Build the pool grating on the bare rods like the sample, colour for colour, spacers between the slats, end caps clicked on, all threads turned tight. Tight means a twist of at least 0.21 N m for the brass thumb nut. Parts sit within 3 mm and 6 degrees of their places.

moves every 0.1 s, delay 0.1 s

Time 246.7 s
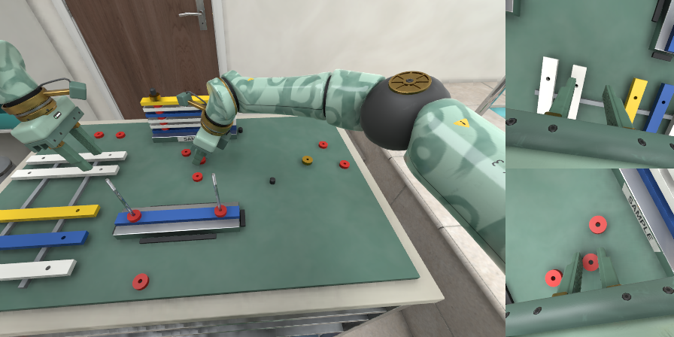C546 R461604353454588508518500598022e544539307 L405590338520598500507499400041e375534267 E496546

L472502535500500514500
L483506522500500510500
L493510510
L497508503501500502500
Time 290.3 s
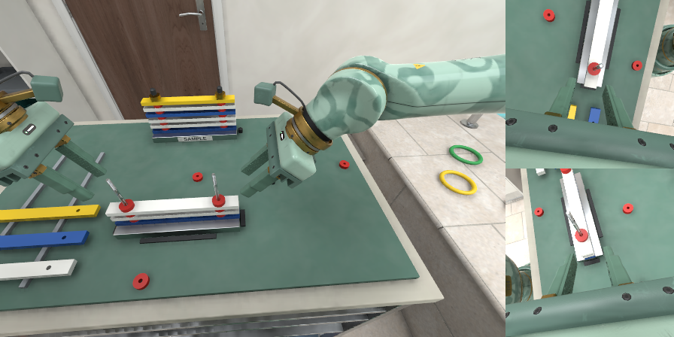C546 R497577313436577500501501600040e599525296 L431572307535594503505501400041e366546252 E496546

R545484520497513494500 L495467507499503514500
R545484520497512493500 L497478504500502509500
R546483520498512493500 L498487502500501505500
R545483520498512493500
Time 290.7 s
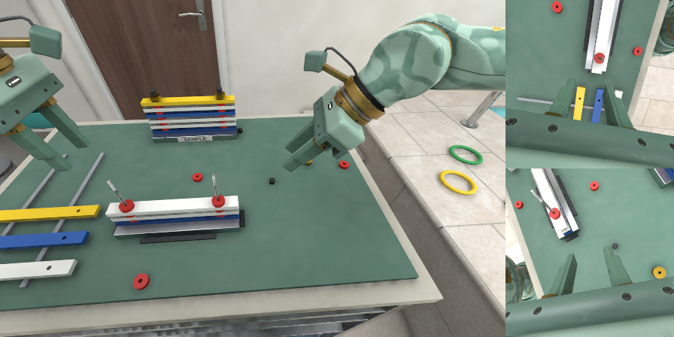C546 R516571322444582507519504598040e611521286 L429560310518598501500501400041e371536262 E496546

R546484520497513493500
R546484520497513493500e511491483 L500500500
R544485519498512494500e508490485
R540485518498511494500
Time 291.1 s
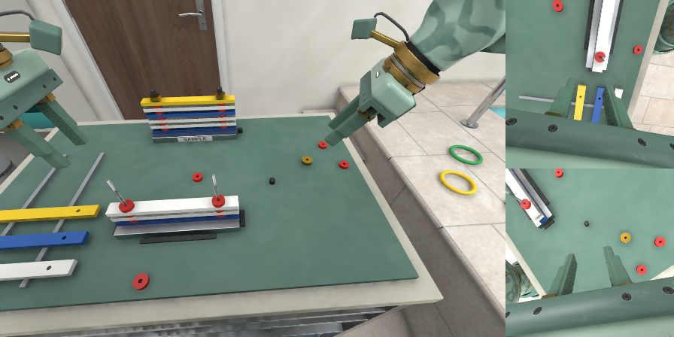C546 R536564331454588514538506592040e617518278 L429560310517598500500500400041e372535263 E496546

R532488514499509495500
R521493509499506496500
R511496505
R504498502500501499500
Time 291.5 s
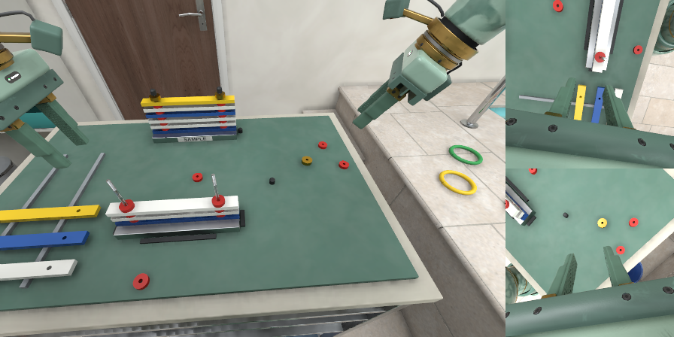C546 R549559336460590516548505588040e619516274 L429560310517598500500500400041e372535263 E496546

hold
hold
B500501501
B497507507
B492518518
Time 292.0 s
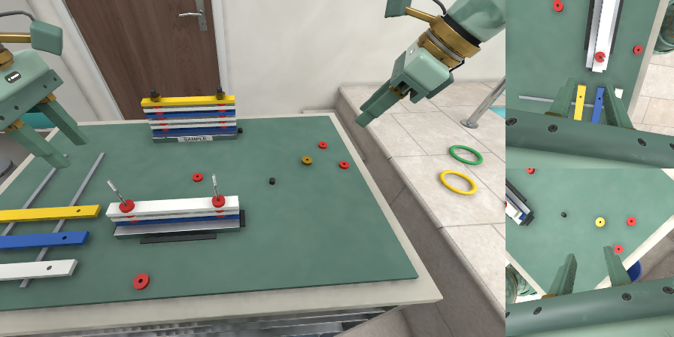C546 R549559336461590517548505587040e619516274 L429560310517598500500500400041e372535263 E496546

R497498498 B488527528
B486530531
B487527528
B492518518
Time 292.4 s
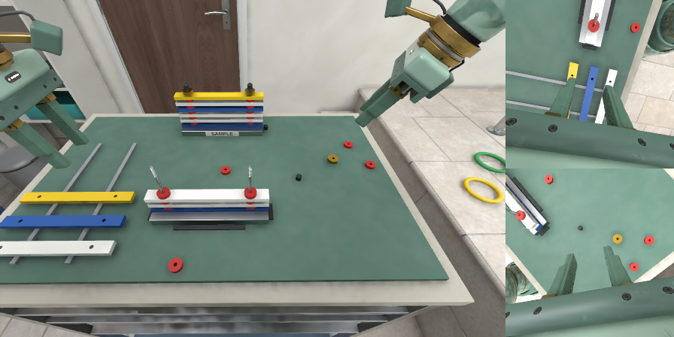C546 R549559336461591517548505587040e618516274 L429560310518598500500500400041e371535261 E496546

L504499500500500501500
hold
hold
hold
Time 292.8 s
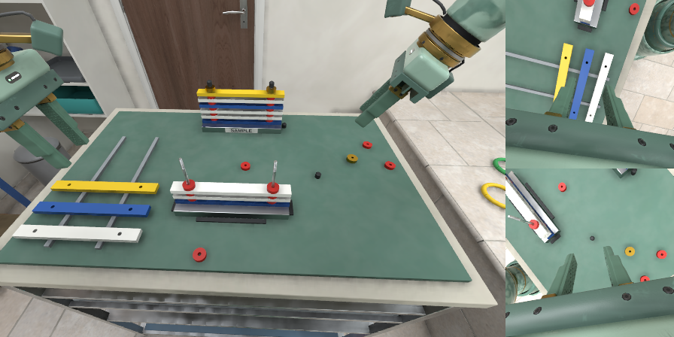C546 R549559336461591517548505587040e619516274 L429560310517599500500500400041e372535263 E496546

hold
hold
hold
hold
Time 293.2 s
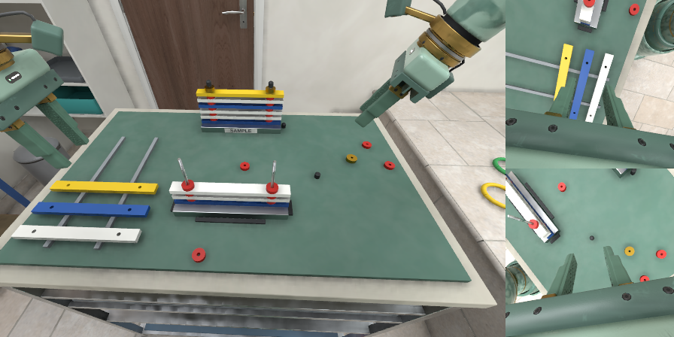C546 R549559336461591517548505587040e619516274 L429560310517599500500500400041e372534263 E496546

hold
R504502501500501500503 L498505500500500501500
R509507503500502499500 L497512500500500502500
R517514506499504498500 L496523501500501504500
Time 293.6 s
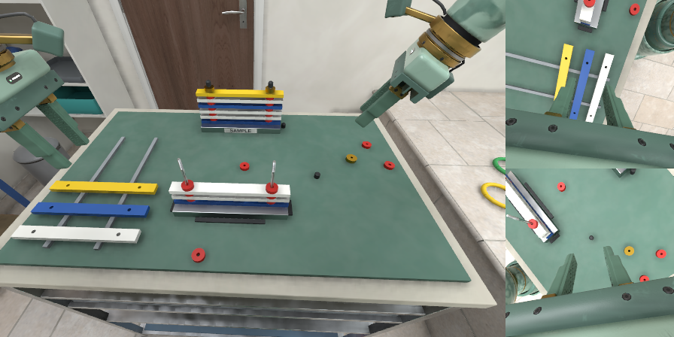C546 R549560337461591517549505587044e620516274 L429561310516599500500500400041e372535263 E496546

R524520508499506497500 L493534501500501506500
R531525511499507496500 L491542502500501507500
R535527513499508496500 L490545502500502507500
R537529513498509496500 L491543502500502507500
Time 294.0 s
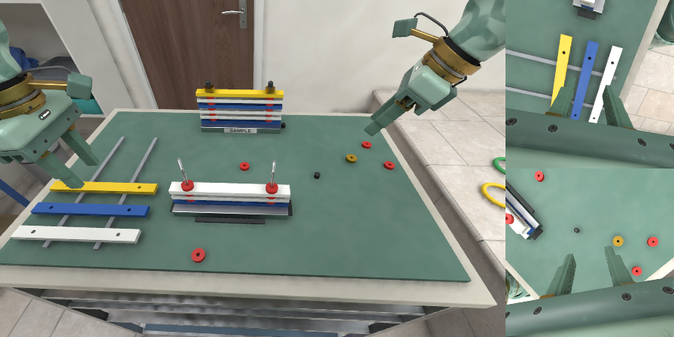C546 R559568340466592518556504583043e622520272 L426575311508600500499500400041e371540262 E496546

R537530513498509495500 L493537501501501506500
R537530513499509495500 L496526500
R536529513499508496500 L498516500
R531527511499507496500e500506502 L499507500
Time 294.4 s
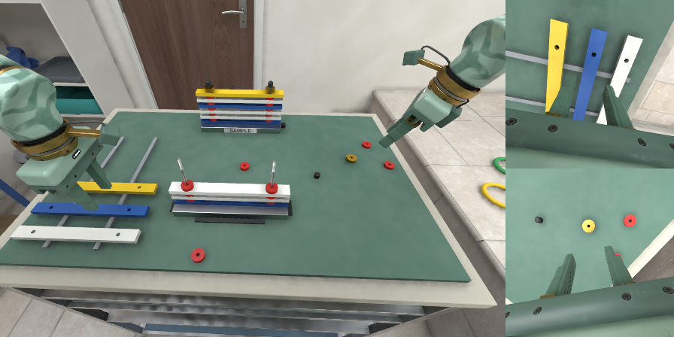C546 R576582346475595520567502575043e624525271 L423592311500600500497500400041e371545261 E496546

R524524508499506496500e499504503
R514518504e499504503 L500499499
R505513502
R501506500
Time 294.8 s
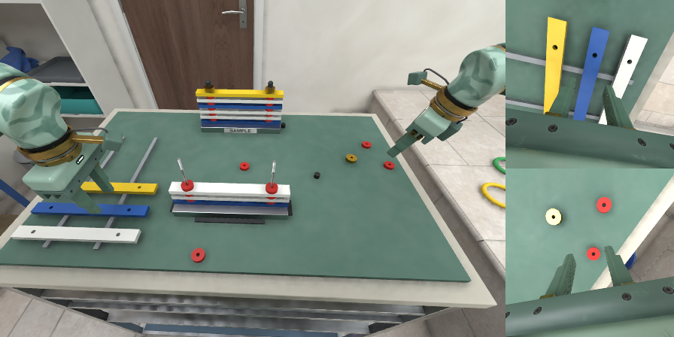C546 R587593350481596520572500569043e623528273 L422593311500600500497500400041e371546260 E496546

R500501499500501500500
hold
hold
R499504500 L497505500
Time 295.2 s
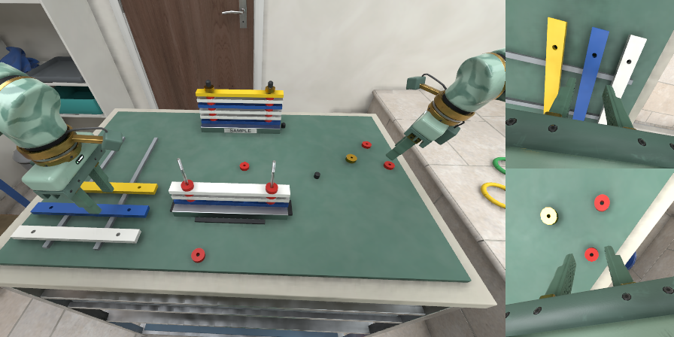C546 R587594350481596520573500568043e624528273 L422593311500600500497500400041e371546260 E496546

R499510500 L495511501
R499515500 L494515501500500501500
R499517500501500500500 L494517501
R500515499 L495516500
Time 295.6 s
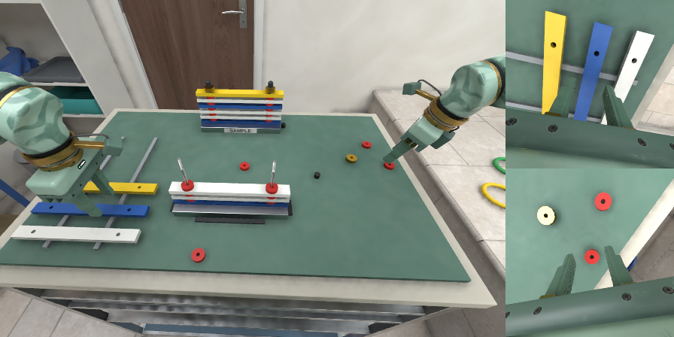C546 R586598350481596520573500568043e623530274 L421598311500600500497500400041e370548259 E496546

R500512499 L497514500
R500508499 L499509500
R500505500 L500504499
L500501499
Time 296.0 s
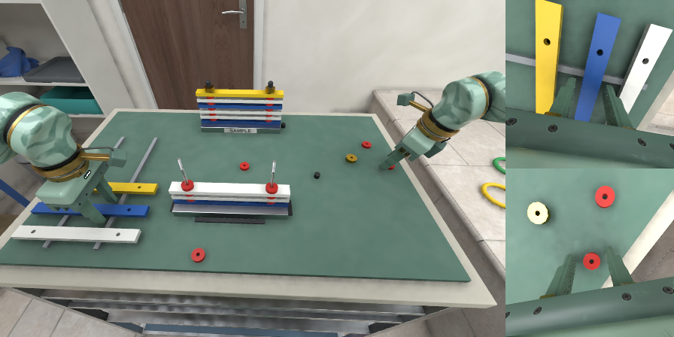C546 R586604350481596521573500568043e623532274 L419604312500600500497500400041e370550259 E496546

hold
hold
R500499499500500500474 L500499500500500500474
hold
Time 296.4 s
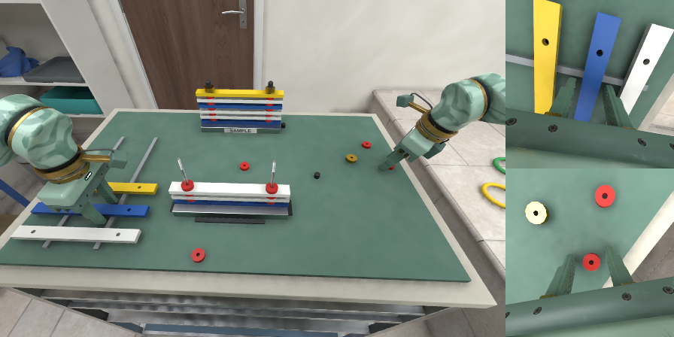C546 R586605350481596521573500568043e623532274 L419604311500600500497500400036e370550258 E496546

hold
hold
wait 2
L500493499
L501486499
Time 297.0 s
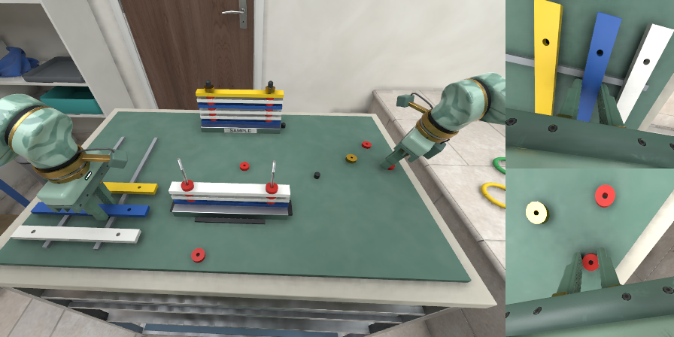C546 R586605350481596521573500568023e623532274 L419604312500600500497500400024e370550258 E496546

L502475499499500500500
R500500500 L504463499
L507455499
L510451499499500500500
